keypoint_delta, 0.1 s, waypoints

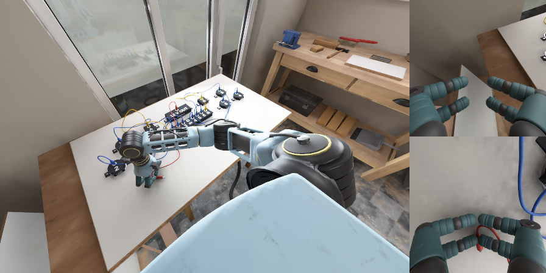R -225 571 222, -1 100 -9, 17 9 98, 1, tips 19 -9 107, 19 8 107, -19 8 107, -19 -8 107. L -562 405 -16, -50 62 60, 85 23 47, 26, tips 19 21 109, 19 -21 109, -19 -21 109, -19 21 109. Base. Head -40 52. Camera 587, 0 79 61, 100 0 0

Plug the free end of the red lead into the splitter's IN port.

R501506500498499496501500506t500498501i500504502m500504502r500496502 L500501499503500503496497499t500499500i500501500m500500500r500499500 B500500500 E504500
